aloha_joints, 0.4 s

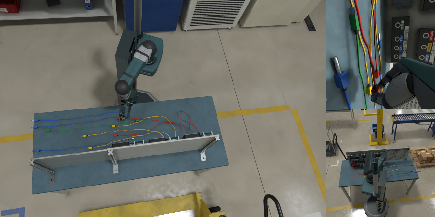R joints 104 84 124 -86 -58, -57 -372 938, -62 -36 -69, 47 -88 4, 0, tips 15 36 124, 16 59 125, 7 44 64. Torso joints 936. Base. Camera 219 -981 2802, 2 38 -92, 97 21 11
[1.823, 1.460, 2.170, -1.501, -1.013, 0.00, 0.015, 0.036, 0.124, 0.016, 0.059, 0.125, 0.007, 0.044, 0.064, 0.936, 0.000, 0.000, 0.000]

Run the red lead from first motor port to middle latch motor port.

[1.804, 1.379, 2.218, -1.399, -1.042, 0.00, 0.020, 0.069, 0.108, 0.023, 0.026, 0.107, 0.007, 0.045, 0.063, 0.936, 0.000, 0.000, 0.000]
